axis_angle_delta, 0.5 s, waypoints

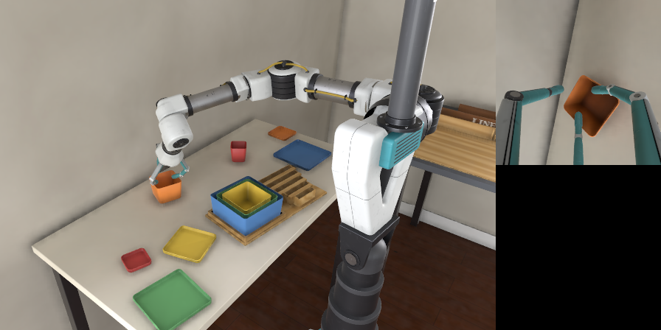R 689 141 81, 57 -15 -81, -78 20 -59, 59, tips 0 -38 200, 30 18 199, -30 18 199. Base. Camera -340 767 844, 60 -60 -53, -70 -71 1

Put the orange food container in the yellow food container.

position: 0.0 0.0 1.5; gripper: 8.0; thumb: 0.0 0.0 0.0; index: 1.5 0.6 0.2; middle: -1.5 0.7 0.1
